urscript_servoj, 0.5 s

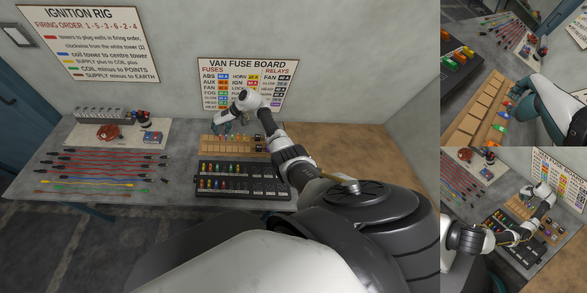R joints 31 25 53 -122 80 98, 531 -262 78, 0 1 -100, 46 89 1, 15, tips 15 32 124, 24 62 126, 6 62 126, -10 40 66, -21 39 60. Torso joints 448. Base. Head -25 55. Camera 58 -35 720, 52 -24 -82, -42 -91 0
servoj([0.5496, 0.4354, 0.9248, -2.1285, 1.4028, 1.7163])
rq_move(215)
set_thumb([0.015, 0.032, 0.124])
set_index([0.024, 0.062, 0.126])
set_middle([0.006, 0.062, 0.126])
set_ring([-0.010, 0.040, 0.066])
set_little([-0.021, 0.039, 0.060])
set_torso([0.448])
set_base([0.000, 0.000, 0.0000])
set_head([-0.4371, 0.9611])

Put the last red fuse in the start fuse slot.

servoj([0.6178, 0.4044, 0.7729, -2.1639, 1.3494, 1.6365])
rq_move(214)
set_index([0.024, 0.063, 0.126])
set_little([-0.021, 0.040, 0.060])
